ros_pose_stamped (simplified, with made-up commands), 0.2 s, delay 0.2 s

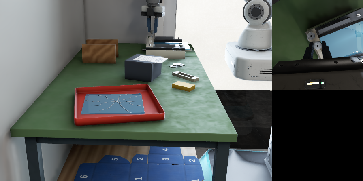R 524 -211 105, 0 0 -100, -97 25 0, 23. Base. Camera 435 1506 402, 9 -93 -34, -99 -10 0
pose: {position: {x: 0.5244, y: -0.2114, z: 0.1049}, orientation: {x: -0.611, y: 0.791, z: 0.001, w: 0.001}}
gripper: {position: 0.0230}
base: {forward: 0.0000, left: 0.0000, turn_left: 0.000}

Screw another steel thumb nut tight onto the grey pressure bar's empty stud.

pose: {position: {x: 0.4131, y: -0.2390, z: 0.1035}, orientation: {x: -0.864, y: 0.503, z: 0.003, w: -0.001}}
gripper: {position: 0.0173}
base: {forward: 0.0001, left: 0.0000, turn_left: 0.000}
